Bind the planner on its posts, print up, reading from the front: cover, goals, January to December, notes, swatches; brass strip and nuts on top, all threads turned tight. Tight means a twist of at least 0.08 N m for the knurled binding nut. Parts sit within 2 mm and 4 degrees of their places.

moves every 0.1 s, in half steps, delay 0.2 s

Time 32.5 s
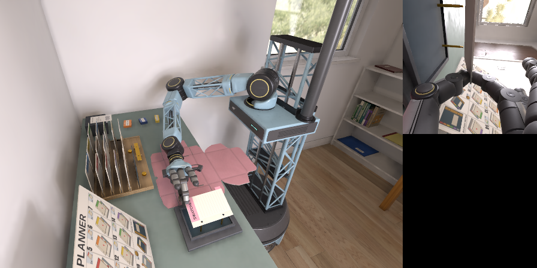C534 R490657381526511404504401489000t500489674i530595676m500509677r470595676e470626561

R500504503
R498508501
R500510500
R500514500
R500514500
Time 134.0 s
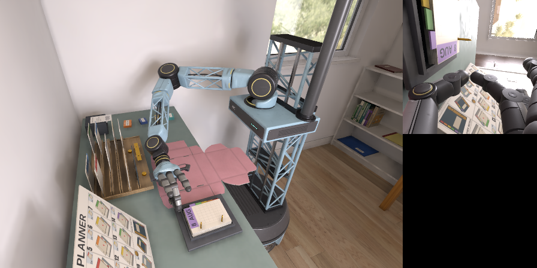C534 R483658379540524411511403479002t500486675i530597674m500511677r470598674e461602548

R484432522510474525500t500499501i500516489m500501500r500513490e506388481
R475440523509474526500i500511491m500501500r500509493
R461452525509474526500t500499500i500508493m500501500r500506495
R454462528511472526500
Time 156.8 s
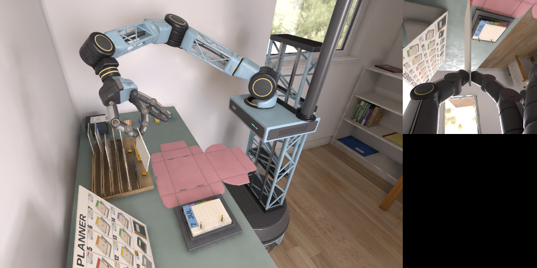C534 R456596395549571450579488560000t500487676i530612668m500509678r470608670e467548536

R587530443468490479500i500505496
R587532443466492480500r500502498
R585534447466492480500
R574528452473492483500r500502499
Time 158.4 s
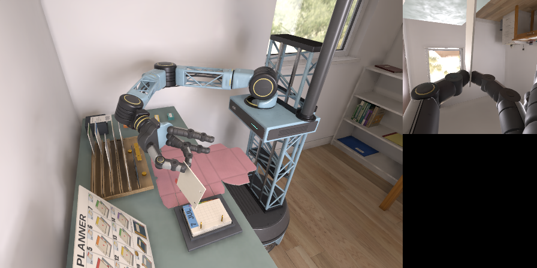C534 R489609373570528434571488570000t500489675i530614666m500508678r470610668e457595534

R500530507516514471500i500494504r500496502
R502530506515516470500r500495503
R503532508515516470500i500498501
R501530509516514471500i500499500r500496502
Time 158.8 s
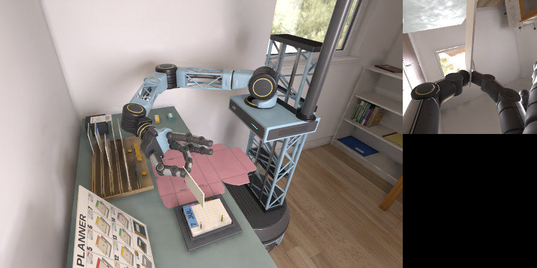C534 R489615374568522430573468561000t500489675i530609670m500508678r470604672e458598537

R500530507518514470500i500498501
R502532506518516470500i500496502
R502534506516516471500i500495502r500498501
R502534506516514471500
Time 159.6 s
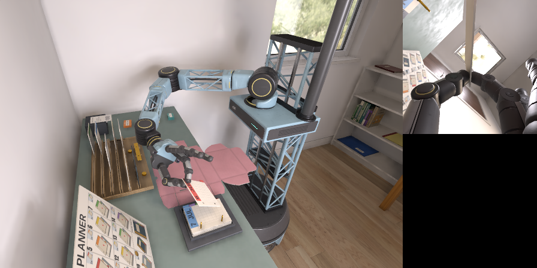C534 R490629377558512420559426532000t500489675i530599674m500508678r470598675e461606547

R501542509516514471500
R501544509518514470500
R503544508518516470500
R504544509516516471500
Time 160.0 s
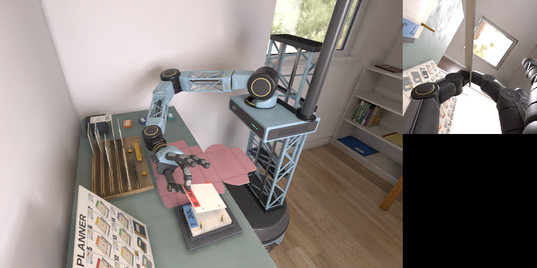C534 R490637378551510414543411516000t500489675i530595676m500508678r470597676e463610551

R503544510516516471500
R501542509516514471500
R503542508516514471500
R502536506514512475500
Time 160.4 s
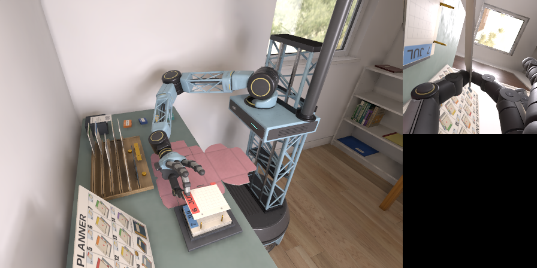C534 R490648381542510410521402498000t500489675i530595676m500508678r470597676e465615556

R502526506512510482500
R501514504506506491500
R501504502
hold
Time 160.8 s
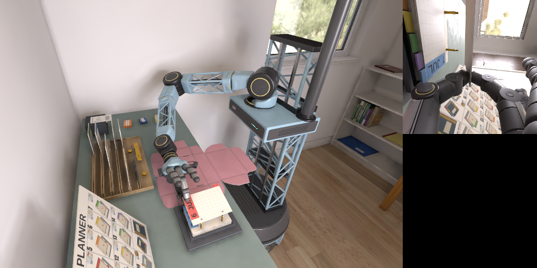C534 R490654382536512408505401489000t500489675i530595676m500508678r470597676e466616557

hold
R503504500501502502500
R504510502501504502500
R505510504501504502500
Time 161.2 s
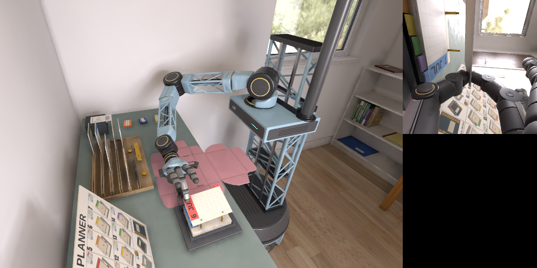C534 R491655382536512407503401488000t500489675i530595676m500508678r470597676e466617558

R504506502500504500500
hold
hold
hold
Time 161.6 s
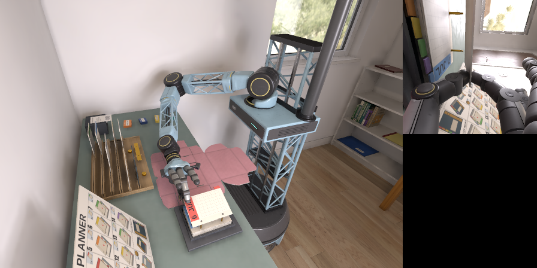C534 R491657382533513406504401487000t500489675i530595676m500508678r470597676e467619559

R501502502
R501504502
R501508502
R500510500
R500512500
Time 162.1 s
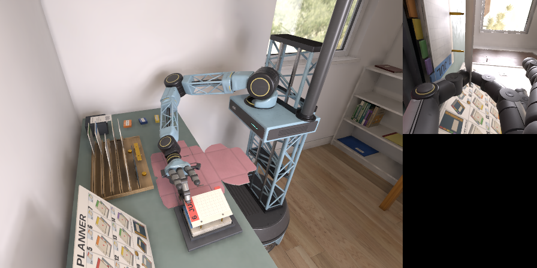C534 R492657382533513406504401488000t500489675i530595676m500508678r470597676e467619559

R500514500501500502500
R502508499505500504500
R503500498512500506500
R502496496516500506500
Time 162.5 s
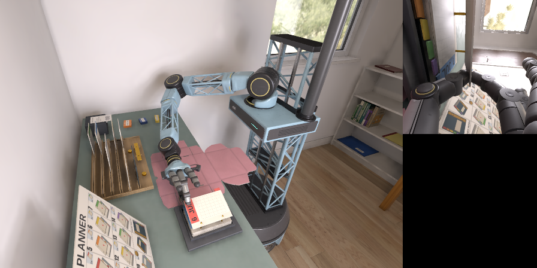C534 R491660382532513406504401487000t500489675i530595676m500508678r470597676e468621559

R502496496516500506500
R500496497
hold
hold
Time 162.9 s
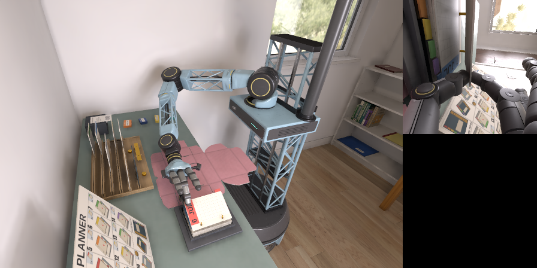C534 R492660382532524408508403478000t500489675i530595676m500508678r470597676e464607555

R500500500t500517492i500499501m500474486r500499500
R503500500t500512495m500481491
R504500502t500509496m500486494r500498500
R508500504t500506497m500490495r500498501
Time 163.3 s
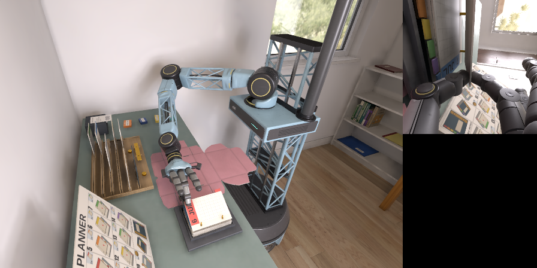C534 R492660382532525408509403477000t500489675i530595676m500508678r470597676e463605554

R519500506t500505498m500492497
R529500509t500504499i500502499m500494498r500502499
R533500511t500503499i500506497m500495498r500506497
R530500511t500502499i500510495m500496498r500510495
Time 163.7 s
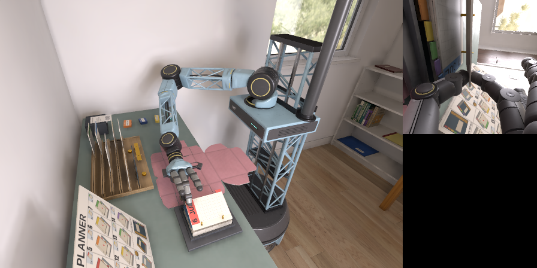C534 R494660383531525408508403477000t500488675i530594677m500509678r470594677e464606556

R519498506i500512494r500511494
Rt500502499i500511493m500497499r500511494
R503500500i500509494r500509494
Ri500508495r500508495
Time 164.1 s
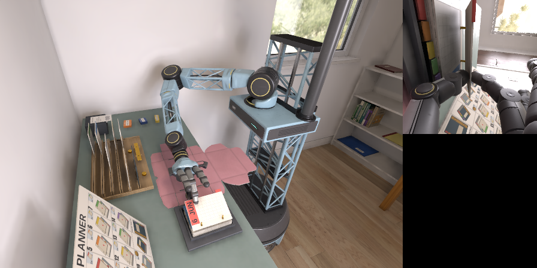C534 R498660384531525408508403477000t500487676i530604672m500509678r470604672e464607557

Rt500501499i500504497m500498499r500504497
R501498502t500501500i500497502m500499500r500498501
Rt500499500i500494503m500501500r500495503
R499496506
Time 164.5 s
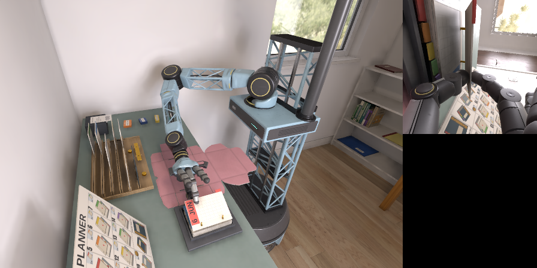C534 R499660384531525408508403477000t500487676i530614666m500510679r470614665e464607557

R495494511t500499500
R488494528t500499500m500501500
R482494543501498502500t500497500m500503500
R483474542503492508500e505424521
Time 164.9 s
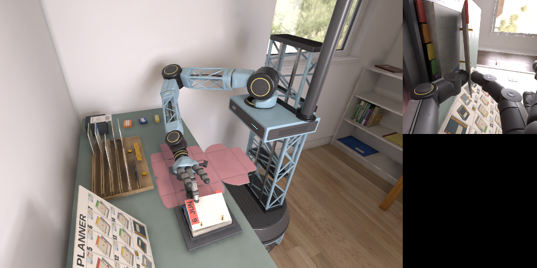C534 R498659386532525408508403477002t500486676i530608669m500511679r470610668e465605560

R487452527506484515500i500504498m500503500r500503498e495380494
R492434513510478520500t500500499i500508495r500509494e495366479
R491428511509474523500t500501500i500510493m500501499r500511492e501370477
R486432515509472523500i500510492m500500499r500510492e507374473
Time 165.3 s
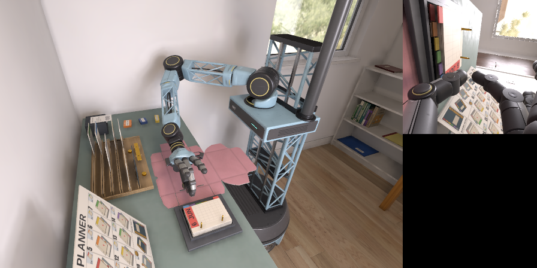C534 R495654393535529411515404475007t500483676i530609668m500514679r470610668e466592563

R478442518509472523500i500509493r500507495e512382469
R471452521510472525500e516394471
R463460524510472525500r500502498
R457470526510472525500
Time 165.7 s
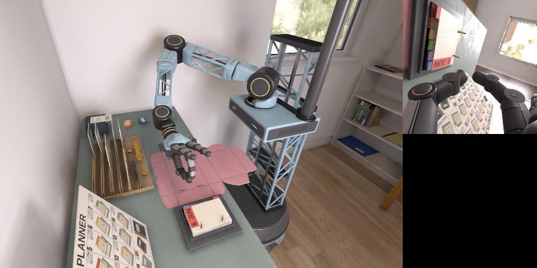C534 R491639398546543422539412474007t500484676i530623658m500514678r470624658e469560556

R453478527510472525500r500502498
R449482529510474525500t500499500r500504496
R449486532510474525500
R447486533510472525500
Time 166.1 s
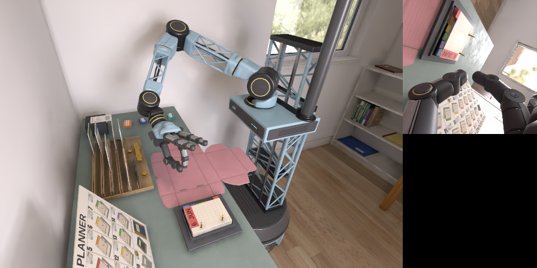C534 R484634403551556434557421477007t500484676i530624657m500514678r470621660e471548552

R448488530510472525500r500503497
R448488530510474525500
R449488532510474525500
R449488532511472526500
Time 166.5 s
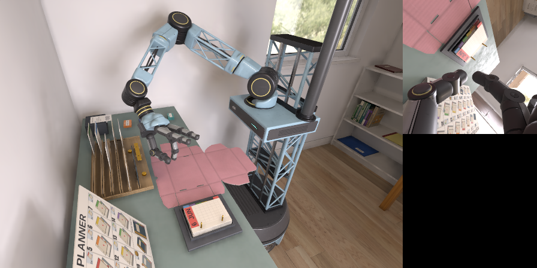C534 R471631411550571450576436486007t500483676i530624657m500514678r470621660e474538546

R449488532513472525500r500503497
R449488532513474525500
R449488532510474525500
R449488532510472525500r500503497
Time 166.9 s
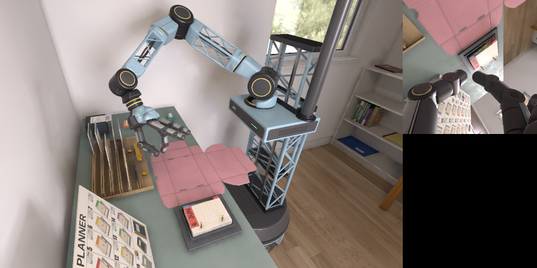C534 R460628419545583466588452498008t500483676i530624657m500514678r470621661e476531540

R449488532511472526500
R451490531511474526500r500503497
R451490531511474526500r500503497
R446492531511474526500r500503497
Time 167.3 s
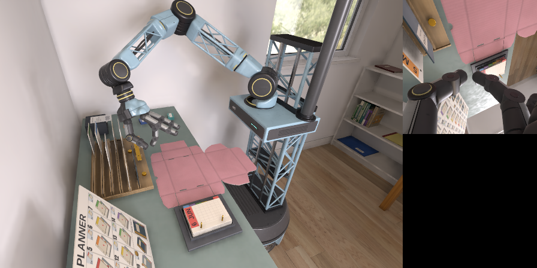C534 R450626425536591478593466512008t500483676i530624657m500514678r470619662e478527537

R442498529510474525500r500507494
R431510520509476523500e488512487
R420526508507480520500r500507493
R428536495504488512500r500503498
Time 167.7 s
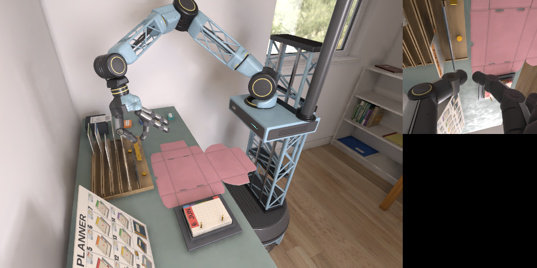C534 R437624433520598492594484530008t500483676i530624657m500514678r470620661e479524534

R448536486r500502498
R471524487r500502498
R488512494501500502500r500501499
hold
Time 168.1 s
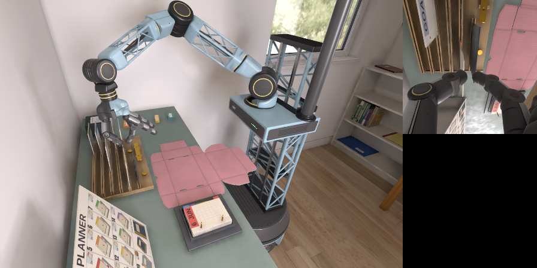C534 R424630432514599495592489537008t500483676i530624657m500514678r470624658e474530529

hold
R503516500
R504532499
R504540499
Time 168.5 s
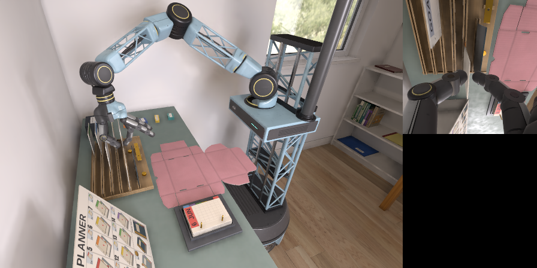C534 R422632432513599496592489537008t500483676i530624657m500514678r470625657e473531528

R502538499
R503530500
R503522500
R500510500
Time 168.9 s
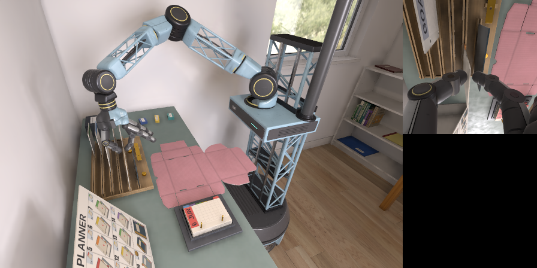C534 R423640432513599496592489537008t500483676i530624657m500514678r470625657e471534527

hold
R500500500
hold
Rt500502500m500499500
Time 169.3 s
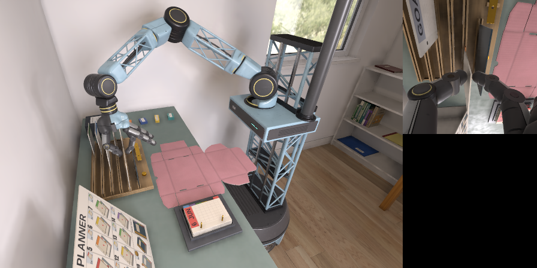C534 R423642432513599496592489537008t500483676i530624657m500514678r470625657e471535527

R500500500t500505500m500496500
R500502500t500505500e496508505
Rt500505500m500495500
Rt500500499m500495500
R500494500t500504498m500495498r500499501
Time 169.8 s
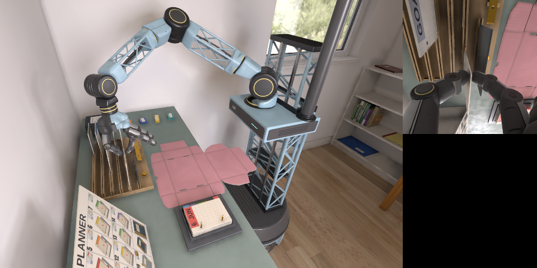C534 R423642432513599496592489537001t500487676i530624657m500511678r470625657e471535528

R500486500t500511495i500494505m500485492r500494505
R501466502t500518492i500493506m500476487r500493506
R501446502t500519491i500492506m500475486r500492506
R500422500i500492506m500474486r500492506
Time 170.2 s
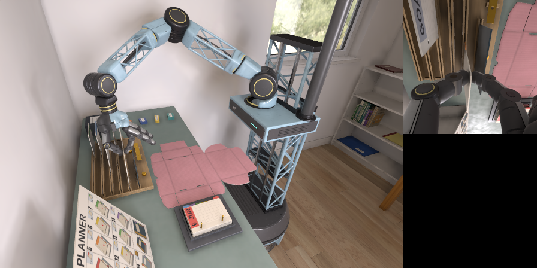C534 R423640432513599496592489537000t500488675i530621660m500509677r470621660e471535528

R499408498i500492506r500492506
R500402500i500492505r500492505
R503400500i500492505r500492505e524466503
R507402503i500492505r500492505
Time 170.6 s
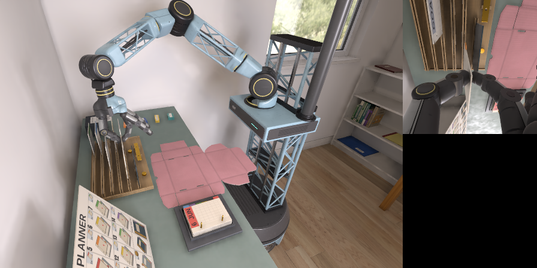C534 R423623432513599496592490537000t500489675i530612667m500509677r470612667e475528528

R515406507i500492505r500492505
R538418515i500492504r500492505
R557436521
R542464517i500496502r500497501
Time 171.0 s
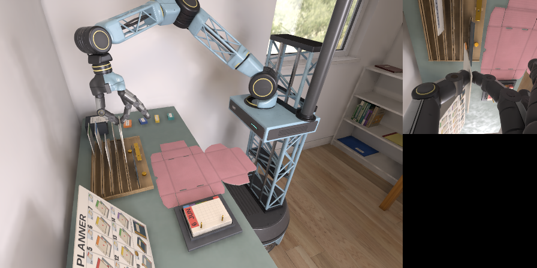C534 R427601433513599496593490536000t500489675i530600674m500509677r470601674e484516530

Ri500497501r500499500
hold
Rr500497501
R506500495499498498500t500515493i500499500m500477488
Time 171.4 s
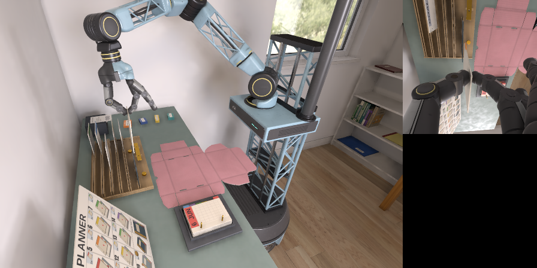C534 R432596435513599496593490536000t500489675i530596676m500509677r470597675e488512533

R526504474487496492500t500511495m500483491r500497501
R547508449474492484500t500508497m500487494e478534528
R559510438469490481500t500506498m500490496e470546534
R561512437467490482500t500505498m500492496e469550532
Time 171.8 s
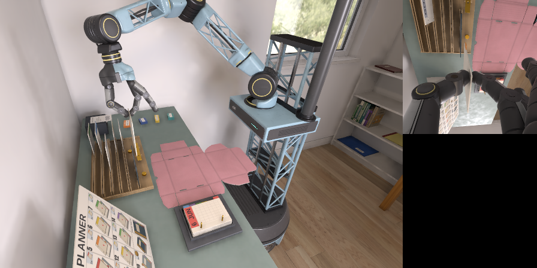C534 R436597431517598490591488539000t500489675i530594676m500509677r470594676e487513534

R561512434466492480500t500504498i500502500m500494497r500502499
R562510436466492480500t500503499i500505498m500495498r500505498
R559512435468490479500i500507497m500495498r500508496
R559514435468490479500t500502499i500508496r500509496
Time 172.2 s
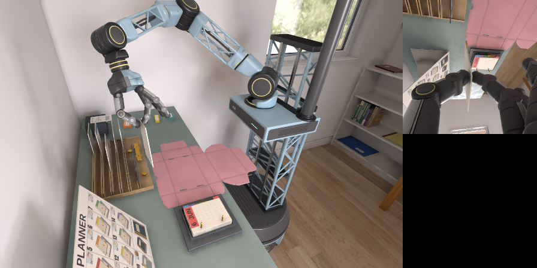C534 R451599415533589468586486549000t500489676i530596675m500510678r470596676e479526541

R561514434465490478500i500509495m500496498r500509495
R561514434465490478500i500508495r500508496
R561512434466490480500i500507496m500497499r500506496
R561514434466492480500i500505497r500505497
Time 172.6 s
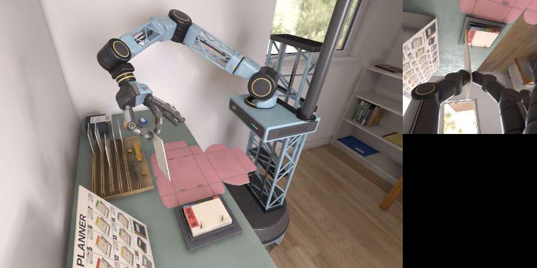C534 R462602403546576454580486558000t500488676i530605671m500510678r470606671e473538542

R561514434466492480500i500504497r500504497
R561516434466492480500t500502500i500503498
R561516431466490480500i500503498r500502498
R561514434466490480500
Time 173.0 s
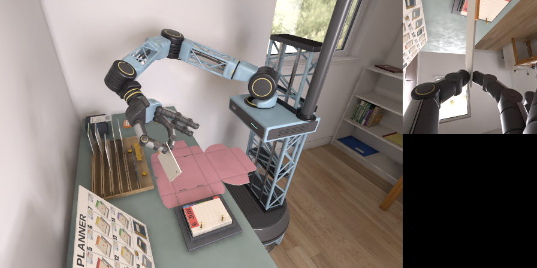C534 R477605386560553441574491567000t500488676i530612666m500511678r470612667e462564540

R551512444472492481500i500501499r500502499e476634466
R540510456478496486500e485624472
R522506476487498492500e491576484
R509502491e497530495
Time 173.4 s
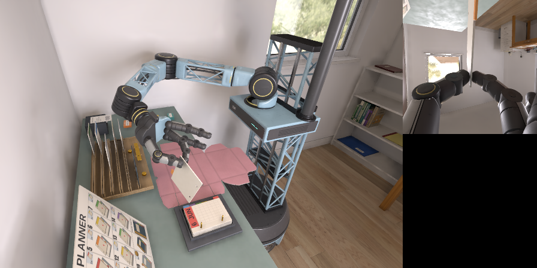C534 R488606375569535437569495573000t500488676i530614665m500511678r470615665e458583534

hold
hold
Ri500501500r500501499
hold
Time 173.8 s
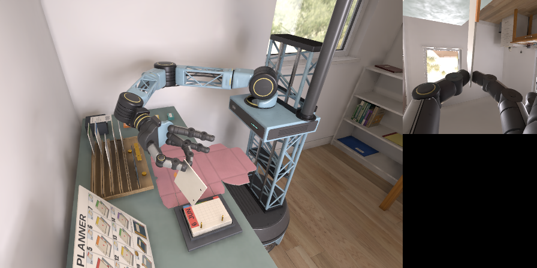C534 R490607373570531436568497573000t500488676i530614665m500511678r470615665e457593532

Rt500506497m500489495r500500499
Rt500513494i500498502m500479490r500497502e500512503
R500504503502502496500t500519490i500496503m500470483r500492505
R500512503506506488500t500519490i500495504m500470483r500492505e502542506
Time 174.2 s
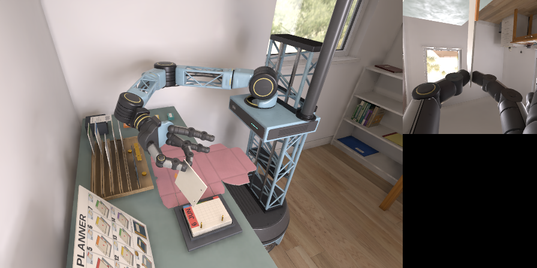C534 R490607373570531436568497573000t500489676i530615665m500510677r470614665e457594532

R501520504509510481500t500519490i500496503r500492505e504550512
R501526504511514475500i500496503r500492505
R502528506515516470500r500492505
R500530507517516468500r500491504
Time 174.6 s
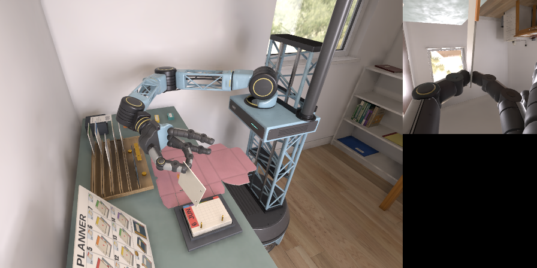C534 R490610373570527433571486569000t500490675i530611668m500509677r470606671e457600533

R500530507515516470500
R503530508513516471500
R502530506515516470500
R502530506515516470500
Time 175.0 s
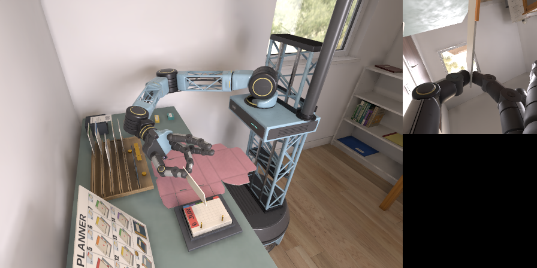C534 R490616375566519428573462557000t500490675i530609670m500509677r470595675e459605539

R500532507516516471500
R501534509516516471500
R502534506515516470500
R500536507515516470500
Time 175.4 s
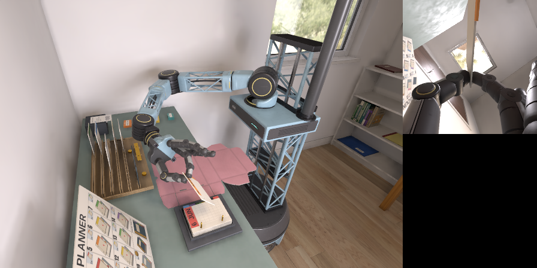C534 R490624376560513421567438540000t500490675i530608670m500509677r470595675e461609546

R501536509515516470500
R501538509516516471500
R504542509516516471500
R503542508515516470500
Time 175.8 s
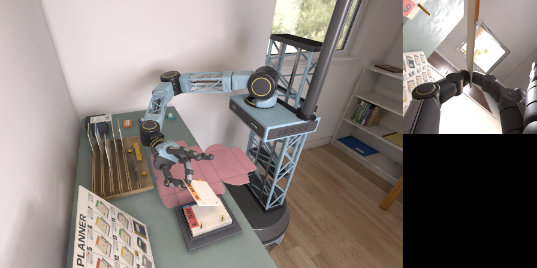C534 R490630377554510416556422527000t500490675i530608670m500509677r470595675e463612549

R503544508515518470500
R501544509516518471500
R504542509516516471500
R503544510515516470500
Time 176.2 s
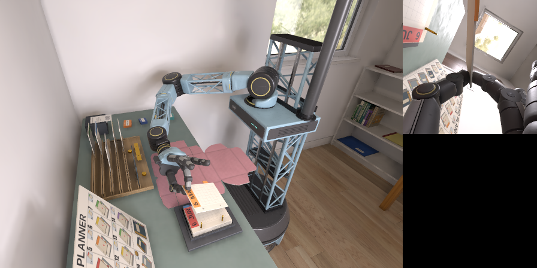C534 R490640379545509411539409511000t500490675i530608670m500509677r470595675e465616554

R501544509515516470500
R503542508516516471500
R503538508514514475500
R503530508510512480500
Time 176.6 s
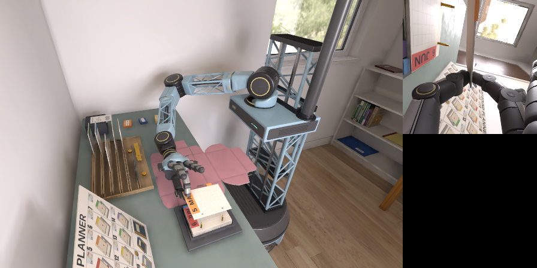C534 R491649381536510407518402496000t500490675i530608670m500509677r470595675e467620558

R501520504507508485500
R500508500
R500502500502500499500
hold
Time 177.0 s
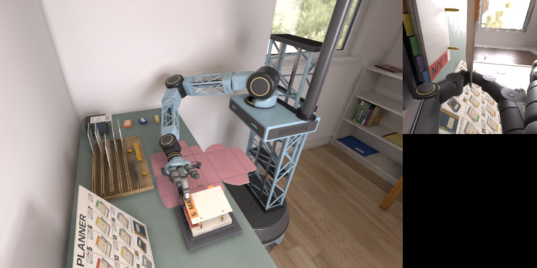C534 R491655382530512405504401489000t500490675i530608670m500509677r470595675e469622560

hold
R503506498503500500500
R504512499506500501500
R504512499
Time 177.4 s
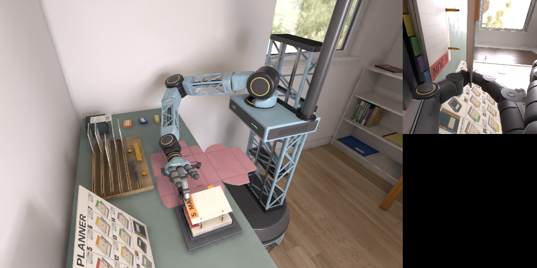C534 R491655382530512406504401488000t500490675i530608670m500509677r470595675e468621560

R502508499
hold
R500502500
hold
